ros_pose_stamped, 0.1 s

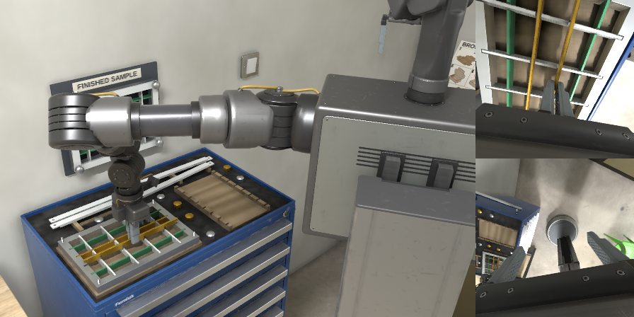R 488 12 497, 0 0 -100, 0 -100 0, 110. L 110 622 43, 0 0 -100, -55 -84 0, 4. Base. Camera -797 114 850, 85 22 -49, 26 -96 3
right_pose: {position: {x: 0.4884, y: 0.0119, z: 0.4971}, orientation: {x: -1.000, y: 0.001, z: 0.000, w: 0.001}}
right_gripper: {position: 0.1100}
left_pose: {position: {x: 0.1105, y: 0.6223, z: 0.0432}, orientation: {x: -0.958, y: 0.287, z: 0.002, w: 0.001}}
left_gripper: {position: 0.0044}
base: {forward: 0.0000, left: 0.0000, turn_left: 0.000}

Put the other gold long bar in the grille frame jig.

right_pose: {position: {x: 0.4885, y: 0.0117, z: 0.4970}, orientation: {x: -1.000, y: 0.001, z: 0.000, w: 0.001}}
left_pose: {position: {x: 0.1098, y: 0.6226, z: 0.0367}, orientation: {x: -0.958, y: 0.287, z: 0.002, w: 0.001}}
left_gripper: {position: 0.0004}
